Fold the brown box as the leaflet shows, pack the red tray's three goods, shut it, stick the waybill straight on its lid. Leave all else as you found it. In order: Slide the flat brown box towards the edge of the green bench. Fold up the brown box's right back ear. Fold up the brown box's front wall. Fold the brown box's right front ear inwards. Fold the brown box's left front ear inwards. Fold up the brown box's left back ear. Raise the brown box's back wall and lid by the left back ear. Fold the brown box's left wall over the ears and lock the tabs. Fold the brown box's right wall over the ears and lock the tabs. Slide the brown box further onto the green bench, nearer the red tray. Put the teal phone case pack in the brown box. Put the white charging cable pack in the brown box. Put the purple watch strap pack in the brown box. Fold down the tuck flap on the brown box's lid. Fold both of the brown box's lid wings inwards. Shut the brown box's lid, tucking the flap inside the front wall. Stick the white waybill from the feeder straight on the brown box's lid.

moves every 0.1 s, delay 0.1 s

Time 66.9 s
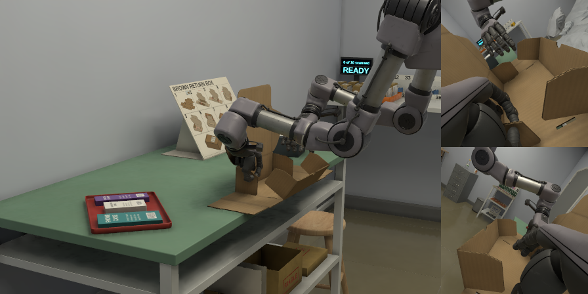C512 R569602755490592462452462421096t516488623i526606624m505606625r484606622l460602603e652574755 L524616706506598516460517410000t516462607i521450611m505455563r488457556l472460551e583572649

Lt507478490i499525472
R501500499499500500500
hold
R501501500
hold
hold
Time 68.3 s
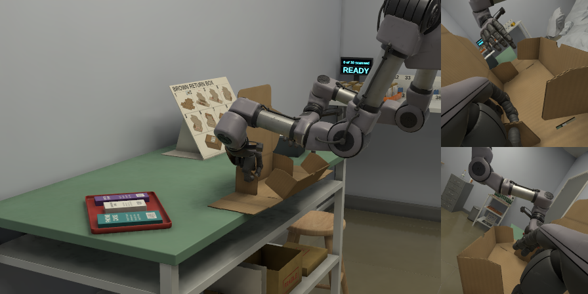C512 R569602756490591459452459422096t518489624i526606624m505607625r484606622l460602603e653574756 L524616706506598516460517410000t516462607i521450610m505455563r488457556l472460551e583572649

Rt558562484i503527484m500522494r499512496l499506496
Rt545584464i504531477m500534486r497528485l497514490
Rt502586453i503521482m500532483r497530480l497515488
Rm500519488l497513487
Ri501505494m500510491r499510491
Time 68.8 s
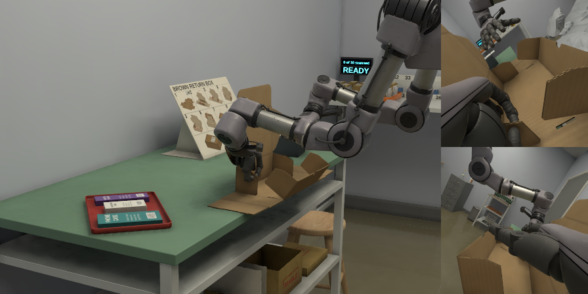C512 R569602756490591459452459422034t568595578i530640601m505648608r480640602l457617591e653574756 L524616706506598516460517410000t516462607i521450610m505455563r488457556l472460551e583572649

Rt491507497m500506494r499505495
R501502499t494504499
R507513490499502501500
R515527478497505502500
R519535473497506503500
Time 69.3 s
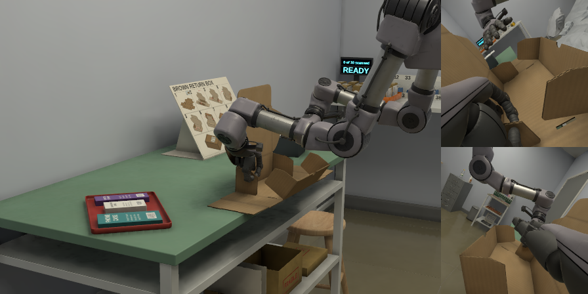C512 R572607752487590458450457425030t556604575i530643597m505654602r480644598l456619589e657576753 L524616706506598516460517410000t516462607i521450610m505455563r488457556l472460551e583572649

R517534476497505503500
R508527487498503502500
R499522497
R491515505
R488509508
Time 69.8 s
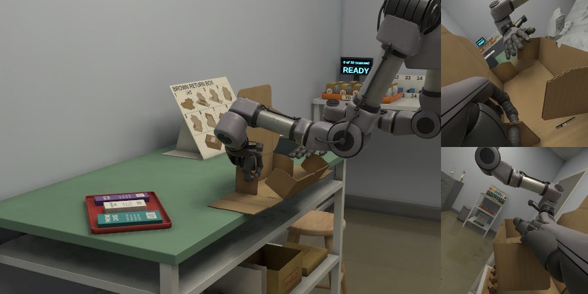C512 R574620746482588456448454429029t555604575i530643597m505654602r480644598l456619589e661577747 L524616706506598516460517410000t516462607i521450610m505455563r488457556l472460551e583572649

R487507509
R486506509
R487507509
R488509508 Lt506478490i499525470
R489510507
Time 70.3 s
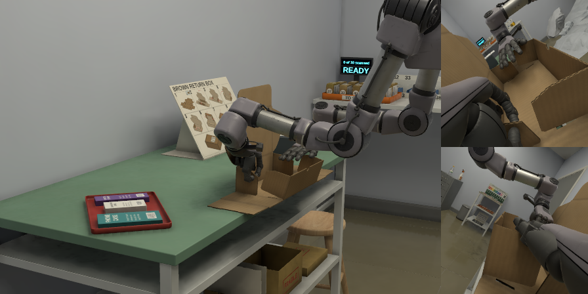C512 R567622751483588455448453429029t554604574i530643597m505654602r480644598l456619589e652576750 L524616706506598516460517410000t516462607i521450610m505455563r488457556l472460551e583572649

R491510506
R495511504t502499500
R499512502l499503496
R501511500t503499500
R503510499t503499500l500502497
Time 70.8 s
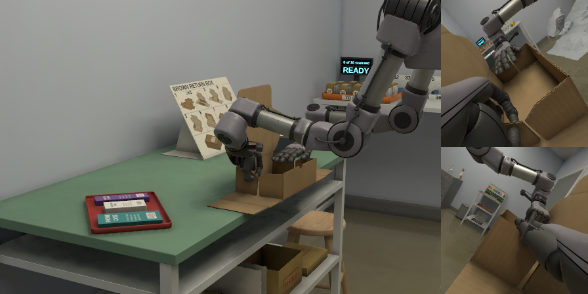C512 R562624753481588456449453428028t553605574i530643597m505654602r480644598l456622586e647574751 L524616706506598516460517410000t516462607i521450610m505455563r488457556l472460551e583572649

hold
Rt504498500l500501497
Rl500501497 Lt505482493i499523477
Rl500501497 L502504499t502492498i499511491
Rt503499501l500501497 L501502499t500501500i500501500
Rt504499501l500501497 L501499499i500499500
Rl500501496 L501495499500500499500t500499500i500501500
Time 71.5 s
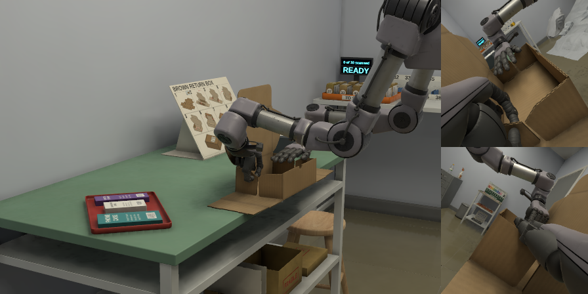C512 R562624753481588456448453428029t555604574i530643597m505654602r480644598l456622585e646574752 L524615706507598516460517410000t516464608i521449610m505455563r488457556l472460551e583572649

Rt504498501l500502495 L500480497503501496500t500499500i500501500
L499463493507503493500i500501500
L496466479509501492500t500503500i500497499
Rt501499501 L494483462509497493500t501500500i500499499m500501502r500501502l500501502
Rl500499501 L494498448509493493500t500504500i500493499m500501506r500502506l500501504
